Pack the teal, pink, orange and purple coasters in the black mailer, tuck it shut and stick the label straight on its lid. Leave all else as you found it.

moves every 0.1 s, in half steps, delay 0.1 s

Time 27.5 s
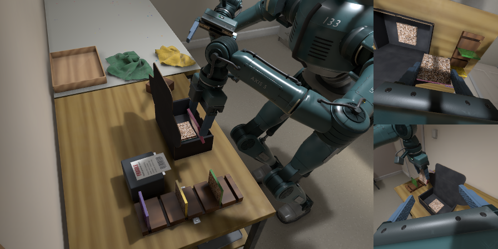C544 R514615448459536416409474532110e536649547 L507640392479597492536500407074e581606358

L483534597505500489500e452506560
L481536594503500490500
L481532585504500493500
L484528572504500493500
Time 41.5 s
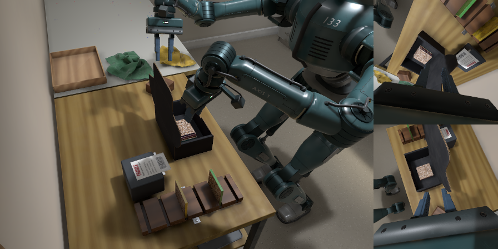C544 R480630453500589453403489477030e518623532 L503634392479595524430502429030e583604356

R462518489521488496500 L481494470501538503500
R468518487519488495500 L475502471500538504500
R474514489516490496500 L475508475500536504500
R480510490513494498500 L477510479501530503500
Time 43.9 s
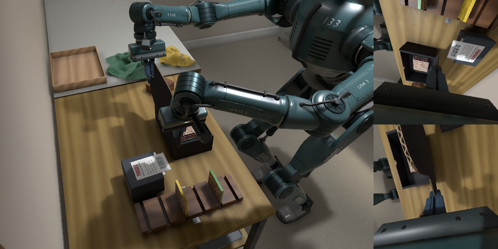C544 R471646447510596474406500465003e516616512 L494645387488594531407500464002e574607366

hold
R500500500500500500505 L500500500500500500497
hold
hold
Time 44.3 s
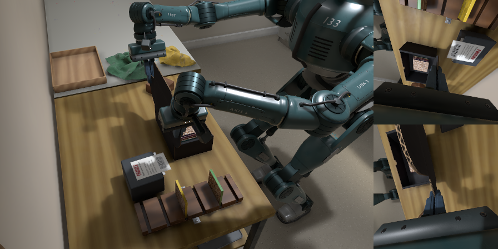C544 R471646447510596474406500465002e516616512 L494645387488594531407500464002e574607366

L500500500500500500505
hold
hold
R503500499500508500500 L504500500503490499500
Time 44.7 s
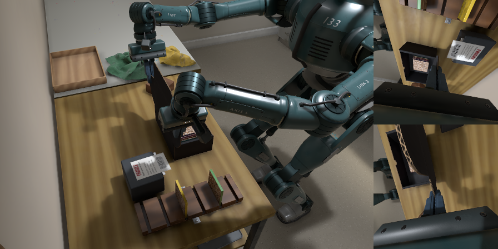C544 R471646447510596474406500465002e516616512 L494645387488594531407500464002e574607366

R506502501500518500500 L506500501503480499500
R511502502500528500500 L510500503503472499500
R512502503500534500500 L511500505503468499500
R513502501500536500500e504522516 L510500506502466501500
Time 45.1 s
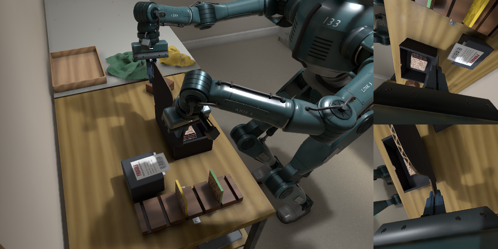C544 R472646447505596473402500480002e516618515 L495645387483594529414500450002e577608362

R512502500500536500500e505524510 L510500506502464501500
R512502500500534500500e504518509 L509500508503464499500
R512502500501534498500 L508500510503464499500
R513502498500536500500 L508500510502464501500
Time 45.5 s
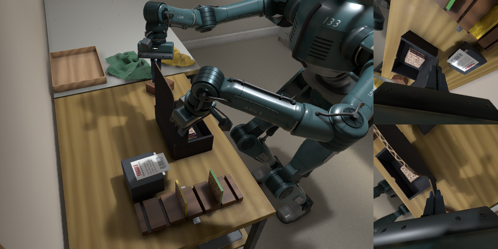C544 R475646447497596472400499506002e517622518 L497646389475594524430499429002e582610358

R513502498500536500500 L508500510502464501500
R514502497500536500500 L507500511502464501500e511496490
R512502496500536500500 L507500511502464501500
R512502496500536500500 L506500513502464501500
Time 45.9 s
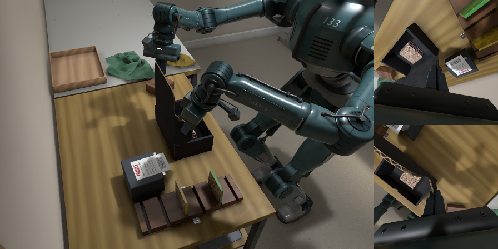C544 R478646447489596473406498533002e518625520 L499646391468594516452499412002e585610355

R512502496500534500500 L504500512502466501500
R512502496499534502500 L503500514502466501500
R513502494499534502500 L503500514501464503500
R513502494497536501500 L505500515501464503500
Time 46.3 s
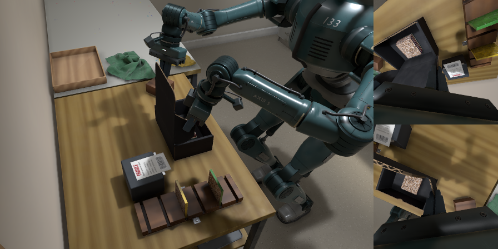C544 R480647446481595476418498557002e518627520 L500646393464593507477498403002e585610355

R512502491497536501500 L505500515501466503500
R512502491496534502500 L503500514501466505500
R512502491495534504500e498496499 L502502515501466505500
R512504491494534506500e497494501 L502502515500466507500e491496511
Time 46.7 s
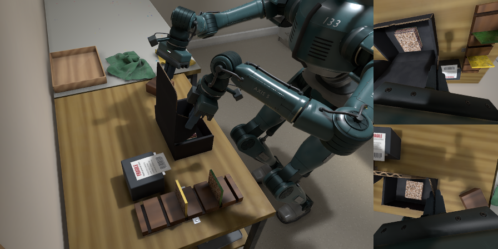C544 R483647444473594480436498577002e519629519 L501646396460592497504498400002e584610356

R512504491493532508500e499496502 L504502516499468509500
R514506492491530511500e499498509 L507504516499470513500
R516508493489526514500e502504513 L508506517499472518500
R518512497488522521500e503508518 L511510516495476523500
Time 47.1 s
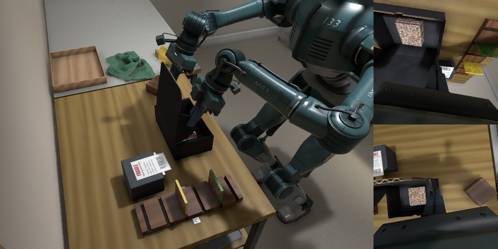C544 R486648443461591483457499590002e518628520 L503647399454587485529499404002e583610357

R519516500485520524500e503506525 L511514516495482527500
R519518500484514526500e507514527 L513516513494486529500
R518520501485508528500e510522525 L513518513491490530500
R517522503486504531500e510516530 L514520511490494531500
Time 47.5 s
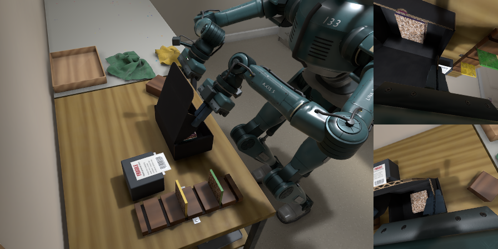C544 R489651443442579480470502595002e519630524 L505650401439575474543503410002e584615356

R517522503487502529500e507506527 L514520511489498530500
R512520503489500526500e506504525 L514518508490502524500
R511516502492498521500e503500518 L509514508492502521512
R506510501e499496509 L506508506
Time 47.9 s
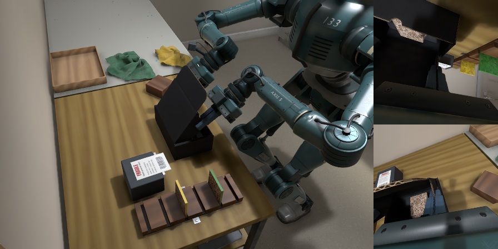C544 R492655444428564475471505596002e521633531 L508654402426559468544505410002e587621356

Re499496502
hold
hold
R501502498500500500500
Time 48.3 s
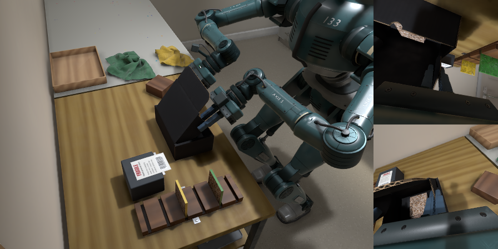C544 R493656444425561473470505595002e521632532 L508655403423555467543506410014e587622356

hold
hold
L513492506
L528482512499500502518
R500502500 L537472516
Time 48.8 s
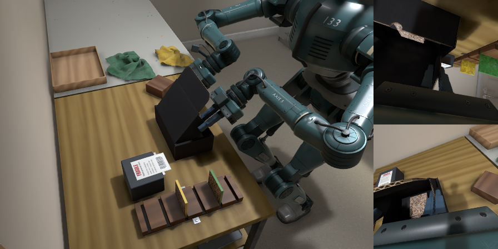C544 R493656444425560473471505595002e521632532 L509655403423555467543506410014e588622356

L537470516498502499500
L526476511492510498500
L513480506486520496500
L506480501482526496500e515470479
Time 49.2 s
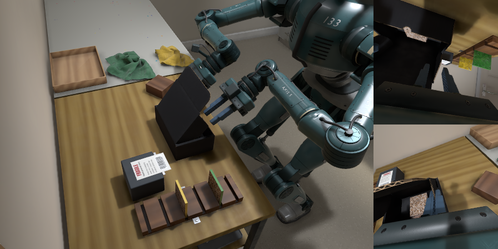C544 R493656444425560473470506595002e521632532 L517649407423555468541505409032e588620355

L507474500480530495500e519462476
L505470499480530495500e522460476
L505468499480530495500
L505468499480530495500
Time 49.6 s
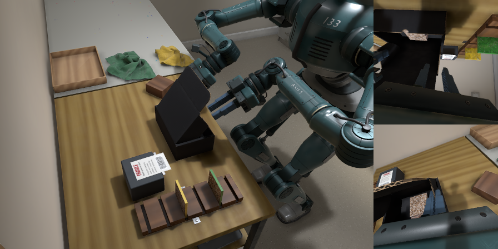C544 R493656444425560473470506595002e521632532 L519643407418553478519488403032e592613350

L503468499480530495500
L502468501482530496500
L502470501480530497500
L502472504479530496500
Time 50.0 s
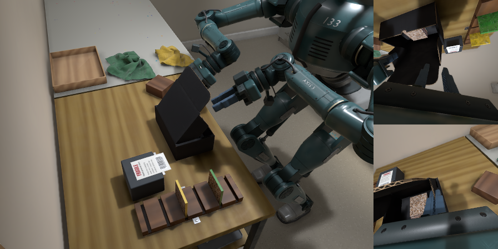C544 R493656444425560473470506595002e521632532 L519637407417554487499474403032e598606346

L500474507480530495500
L498476511480530495500
L497480512480530495500e513466494
L497484512480530495500
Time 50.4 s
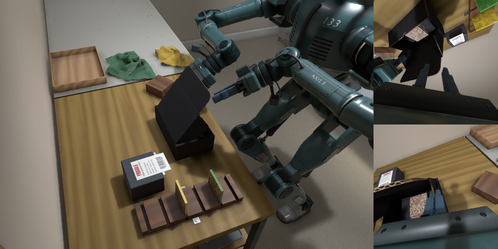C544 R493656444425560473470505595002e521632532 L520631408417555498476461411032e602599343

L497484512480530495500
L498486515479530496500
L497488517479530496500
L496490518480530495500
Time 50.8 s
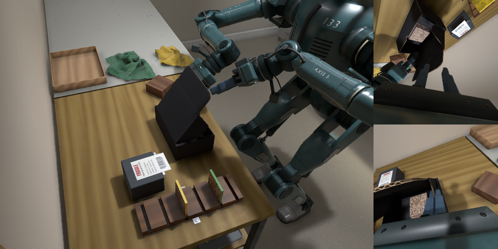C544 R493656444425560473470505595002e521633532 L519627412420559509453447429032e604593343

L497490517480530495500
L497492517480530495500
L497492517482530496500
L496492514482528496500
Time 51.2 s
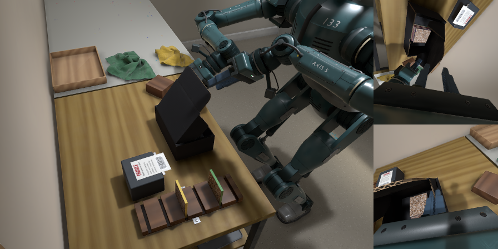C544 R493656444425560473470505595002e521633532 L519625415424563517439441448032e603589344

L497494512483524497500
L498496511489516498500e494482506
L499498506494510499500
L499500502
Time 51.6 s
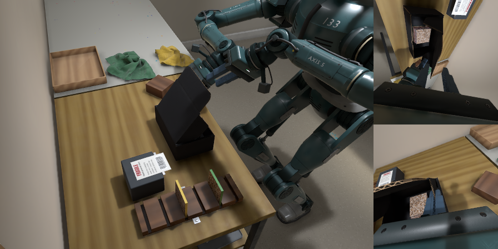C544 R493656444425560473470505595002e521632532 L518623418430568523429437469032e601585346

hold
hold
R500502500500500500504 L492508502
L482518506
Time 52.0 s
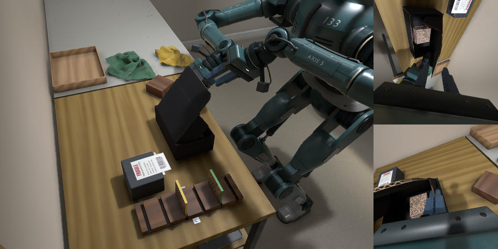C544 R493656444425560473470505595002e521632532 L518623418431569523428437472032e601585346

L468532511
L458540512499498502494
L465536511
R497500501501500498512 L477524507500500500494
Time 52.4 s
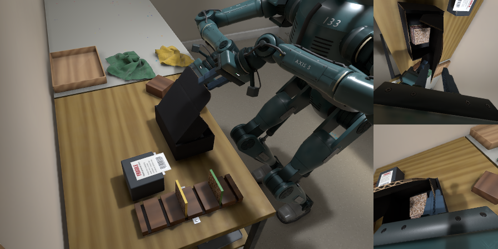C544 R493656444425560473470505595002e521632532 L512629420431568523428437471029e595588349

L489512503500500500494
R500500500500502500500 L495504501500500500494
L499502502500500500494
L500502500500500500494
